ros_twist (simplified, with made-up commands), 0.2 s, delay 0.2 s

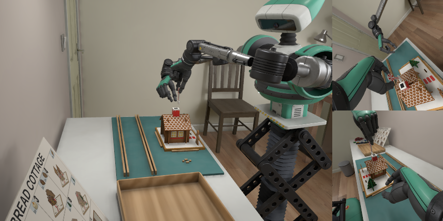R 452 -255 961, -34 51 -79, 74 67 11, 9, tips 15 30 124, 15 63 125, 6 44 74, -10 41 66, -22 39 60. L 472 -68 1064, 22 1 -98, -6 100 0, 13, tips 16 -26 124, 16 -64 126, 6 -45 62, -10 -43 56, -22 -42 51. Base. Camera 788 1154 1387, -20 -93 -32, -98 20 5

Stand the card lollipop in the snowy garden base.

right_twist: {linear: {x: 0.000, y: 0.000, z: 0.000}, angular: {x: 0.00, y: 0.00, z: 0.00}}
right_gripper: {position: 0.009}
right_thumb: {thumb_x: 0.000, thumb_y: 0.000, thumb_z: 0.000}
right_index: {index_x: 0.000, index_y: 0.000, index_z: 0.000}
right_middle: {middle_x: 0.000, middle_y: 0.000, middle_z: 0.000}
right_ring: {ring_x: 0.000, ring_y: 0.000, ring_z: 0.000}
right_little: {little_x: 0.000, little_y: 0.000, little_z: 0.000}
left_twist: {linear: {x: -0.108, y: -0.032, z: -0.160}, angular: {x: 0.00, y: -0.02, z: -0.05}}
left_gripper: {position: 0.000}
left_thumb: {thumb_x: 0.000, thumb_y: 0.000, thumb_z: 0.000}
left_index: {index_x: 0.000, index_y: 0.000, index_z: 0.000}
left_middle: {middle_x: 0.000, middle_y: 0.000, middle_z: 0.000}
left_ring: {ring_x: 0.000, ring_y: 0.000, ring_z: 0.000}
left_little: {little_x: 0.000, little_y: 0.000, little_z: 0.000}
cmd_vel: {linear: {x: 0.000, y: 0.000}, angular: {z: 0.00}}
